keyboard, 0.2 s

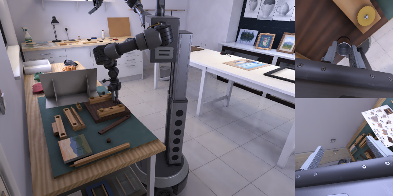R -445 15 1619, -53 50 -69, -7 78 62, 110. L -242 659 1366, 0 100 0, 48 0 88, 34. Base. Camera 736, 1 43 90, 100 -1 0

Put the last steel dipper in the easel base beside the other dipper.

L> f5 x10
